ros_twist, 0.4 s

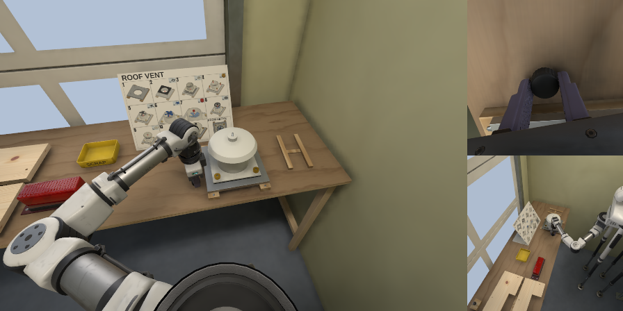R 691 89 19, 0 -1 -100, 97 26 0, 31. Base. Camera 250 -7 607, 68 -6 -73, -9 -100 0

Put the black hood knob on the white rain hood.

twist: {linear: {x: 0.002, y: 0.002, z: 0.220}, angular: {x: 0.00, y: 0.01, z: 0.74}}
gripper: {position: 0.000}
cmd_vel: {linear: {x: 0.000, y: 0.000}, angular: {z: 0.000}}
